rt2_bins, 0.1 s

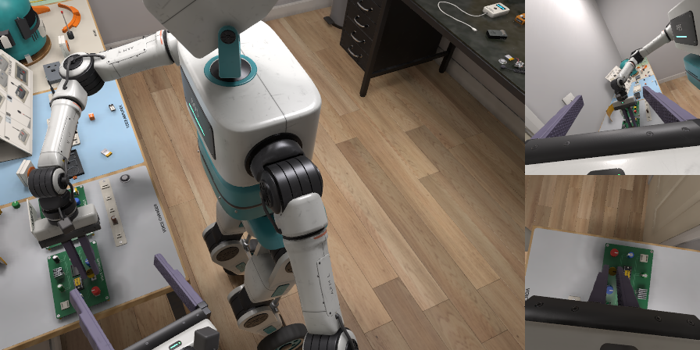R 472 50 836, 0 34 -94, 100 1 0, 17. L 368 291 1171, 29 -95 -7, -91 -26 -32, 128. Base. Camera 294 647 1814, -26 -57 -78, -92 40 2

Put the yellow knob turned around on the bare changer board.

0 128 128 126 128 128 128 255 128 128 128 128 128 128 0 128 128 128
